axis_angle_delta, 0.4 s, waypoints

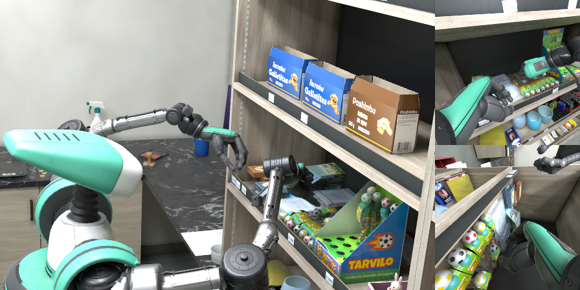R 632 40 74, 78 -6 -63, 7 100 -1, 18, tips 15 24 125, 15 70 126, 7 44 74, -10 41 66, -22 39 60. L 472 197 124, 20 -56 -81, -95 10 -30, 5, tips 15 -37 125, 21 -57 125, 4 -57 125, -13 -57 122, -28 -60 109. Base. Camera -201 -1465 745, 33 89 -30, 94 -33 5

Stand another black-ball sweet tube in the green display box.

right position: 1.4 -0.2 -3.6; rotation: -0.10 -0.99 0.11 1.5; gripper: 1.8; thumb: 0.0 0.0 0.0; index: 0.0 0.0 0.0; middle: 0.0 0.0 0.0; ring: 0.0 0.0 0.0; little: 0.0 0.0 0.0
left position: 0.0 0.0 0.0; gripper: 0.5; thumb: 0.0 0.0 0.0; index: 0.0 0.0 0.0; middle: 0.0 0.0 0.0; ring: 0.0 0.0 0.0; little: 0.0 0.0 0.0
base: 0.0 0.0 0.0
